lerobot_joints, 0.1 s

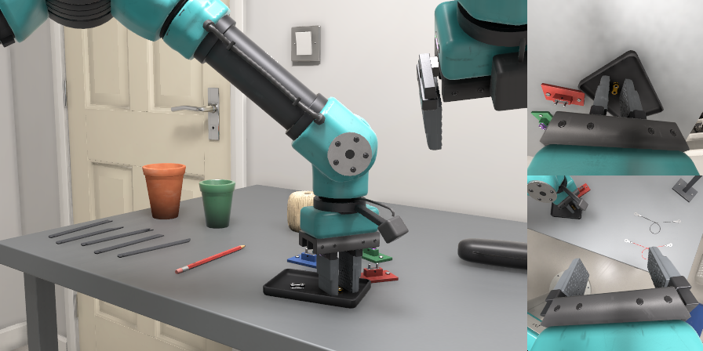R joints 5 12 111 22 23 108, 577 -333 262, 59 36 -72, 62 -77 13, 94. L joints -25 63 78 -24 50 -66, 704 -46 18, 0 -1 -100, -95 30 0, 20. Camera 111 -589 294, 64 75 -16, 76 -65 0
{"right_j1.pos": 5.3, "right_j2.pos": 11.6, "right_j3.pos": 111.2, "right_j4.pos": 21.8, "right_j5.pos": 22.5, "right_j6.pos": 108.2, "right_grip.pos": 100, "left_j1.pos": -24.8, "left_j2.pos": 63.4, "left_j3.pos": 77.6, "left_j4.pos": -23.6, "left_j5.pos": 49.9, "left_j6.pos": -65.9, "left_grip.pos": 21}

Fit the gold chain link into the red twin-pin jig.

{"right_j1.pos": 5.3, "right_j2.pos": 11.6, "right_j3.pos": 111.2, "right_j4.pos": 21.9, "right_j5.pos": 22.5, "right_j6.pos": 108.2, "right_grip.pos": 100, "left_j1.pos": -24.8, "left_j2.pos": 63.5, "left_j3.pos": 77.7, "left_j4.pos": -23.7, "left_j5.pos": 49.7, "left_j6.pos": -65.8, "left_grip.pos": 21}
